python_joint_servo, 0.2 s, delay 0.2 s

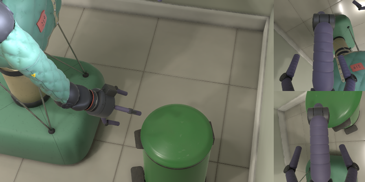R joints 34 25 86 55 -58 -30 5, 481 -199 506, 62 35 -70, 32 -93 -18, 102. L joints -19 32 13 100 -27 45 40, 494 31 805, 0 0 -100, 0 -100 0, 102. Torso joints 83. Camera 739 -933 1735, -17 54 -82, 97 23 -5
right.servo_j([0.600, 0.443, 1.494, 0.964, -1.010, -0.521, 0.090])
right.gripper.move(0.102)
left.servo_j([-0.334, 0.562, 0.224, 1.746, -0.477, 0.787, 0.702])
left.gripper.move(0.102)
torso.move(0.083)

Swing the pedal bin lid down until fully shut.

finish()
